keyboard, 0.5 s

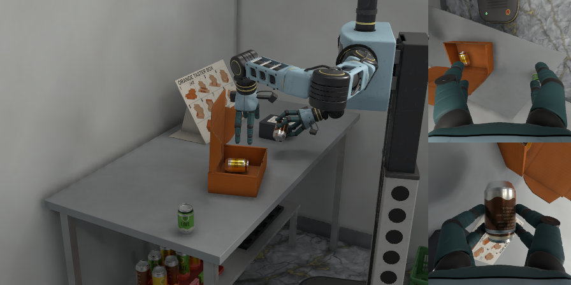R 269 799 2080, -92 39 8, -38 -79 -48, 45, tips 19 -30 130, 19 32 131, -19 29 131, -19 -27 131. L 101 610 1590, 6 97 25, -23 26 -94, 112, tips 19 66 131, 19 -66 131, -19 -66 131, -19 66 131. Base. Camera 922, 0 38 92, 100 0 0

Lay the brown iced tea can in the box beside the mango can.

R> a82 r17 s84 k35 e32 l2 x15
